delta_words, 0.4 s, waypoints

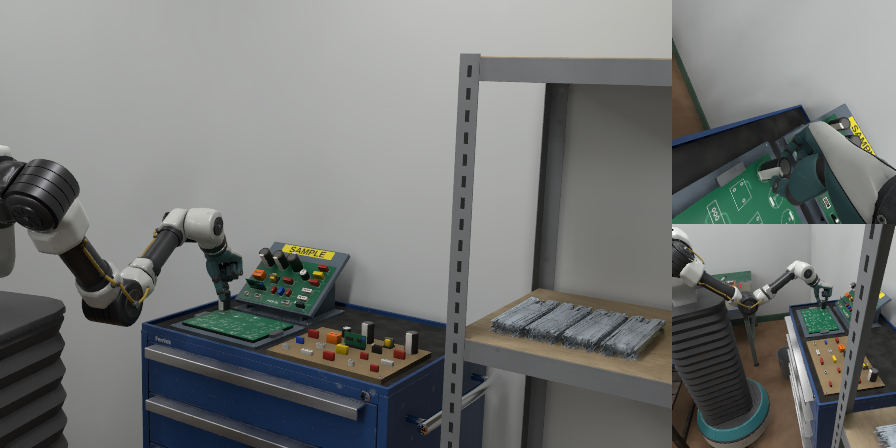R -261 538 2001, 17 98 3, 9 -5 99, 15, tips 15 26 124, 15 66 125, 6 45 64, -10 42 57, -22 41 52. Base. Camera 590, 0 18 98, 100 -3 0

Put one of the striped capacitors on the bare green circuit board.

R down 2 tipnear 1 close 14t501506498i501494498m500499500r500499500l501500501 B500500501
